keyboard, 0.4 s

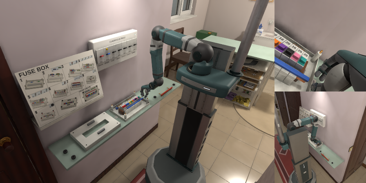R 81 875 1236, -9 100 2, -62 -7 78, 16, tips 15 32 124, 21 62 125, 4 62 125. Base. Camera 936, 1 56 83, 100 -3 0

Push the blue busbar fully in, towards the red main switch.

> a9 s2 k5 e7 j4
